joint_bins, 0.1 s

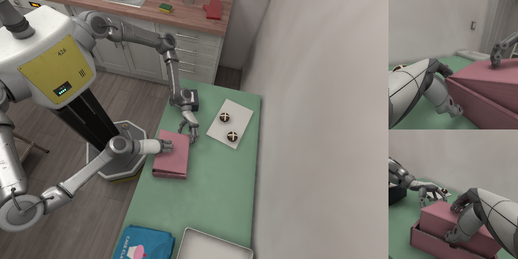R joints 59 45 -91 117 -4 -42 105, 556 38 121, 10 44 -89, 86 42 30, 58, tips 12 13 134, 25 86 135, 7 88 135, -11 89 131. L joints 26 55 -60 100 -3 -7 104, 613 160 53, 10 -69 -71, -96 11 -25, 79, tips 11 -3 134, 26 -98 135, 7 -99 135, -11 -44 71. Torso joints 803. Base. Camera 829 -201 976, -19 41 -89, 85 52 6

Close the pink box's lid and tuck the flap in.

140 127 122 128 151 129 124 104 128 129 128 128 126 128 128 128 128 129 130 128 128 128 128 128 128 128 128 188 128 128 128 128 129 128 128 128 128 128 128 128 128 128 128 128
